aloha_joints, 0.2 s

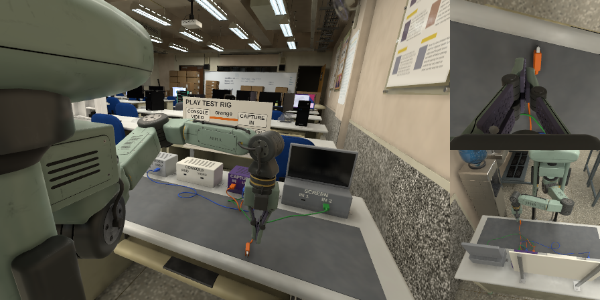R joints -24 103 80 125 -107 -90 65, 511 -249 64, 0 0 -100, -20 98 0, 0. Torso joints 534. Base. Camera 33 -322 435, 90 33 -28, 36 -93 5
[-0.415, 1.798, 1.397, 2.190, -1.861, -1.578, 1.141, 0.00, 0.534, 0.000, 0.000, 0.000]

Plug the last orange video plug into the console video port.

[-0.419, 1.779, 1.452, 2.198, -1.812, -1.543, 1.147, 0.00, 0.534, 0.000, 0.000, 0.000]
